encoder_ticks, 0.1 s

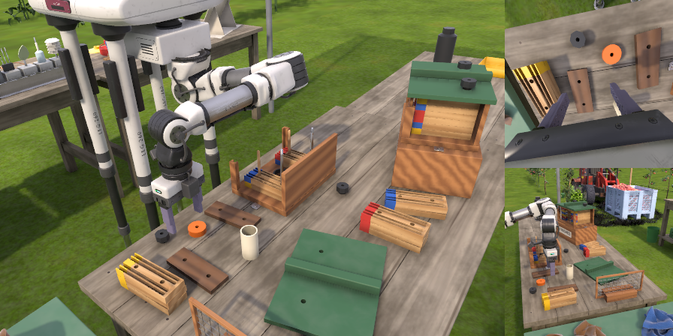R joints -8 107 89 109 73 86 76, 553 -345 116, -1 0 -100, -6 100 0, 76. Torso joints 572. Base. Camera 1127 -766 672, -55 64 -53, 77 63 -5
1955,3260,3056,3288,2884,3027,2912,76,572,0,0,2048

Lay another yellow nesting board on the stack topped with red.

2056,3246,3089,3194,2902,3021,2901,76,572,0,0,2048
